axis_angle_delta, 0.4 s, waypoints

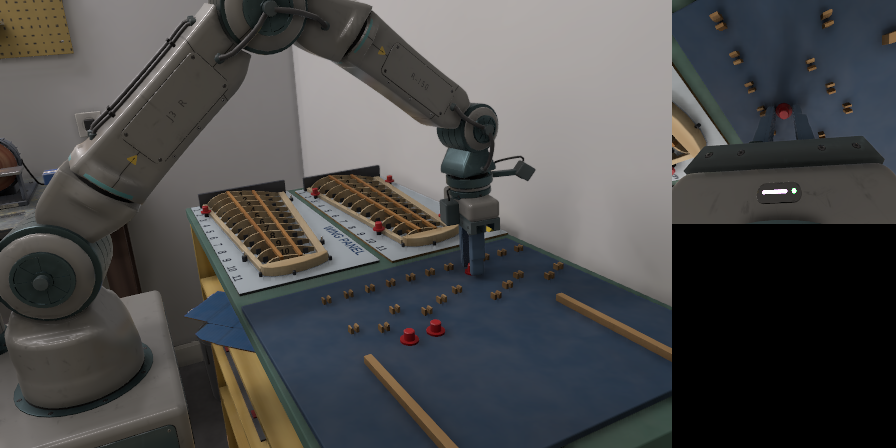R 647 -21 26, 5 -2 -100, -24 -97 0, 25. Base. Camera 161 -662 387, 34 88 -34, 92 -39 -7

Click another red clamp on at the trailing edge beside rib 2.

position: 0.0 0.0 0.0; gripper: 0.0
base: 0.0 0.0 0.0
